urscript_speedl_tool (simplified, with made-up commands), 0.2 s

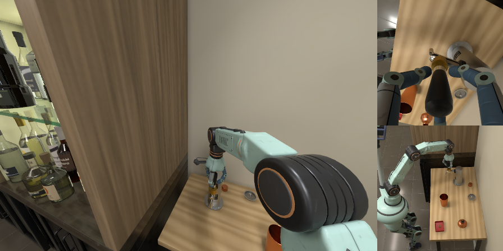R 125 476 493, 0 100 0, 48 0 88, 33, tips 0 -24 146, 21 12 146, -21 12 146. Camera 727, 0 34 94, 100 0 0

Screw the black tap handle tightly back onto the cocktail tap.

speedl(in_tool([0.002, -0.001, 0.000, 0.00, -0.01, -2.05]), a=5)
rq_move(196)
set_thumb([0.000, 0.000, 0.000])
set_index([0.000, 0.000, 0.000])
set_middle([0.000, 0.000, 0.000])
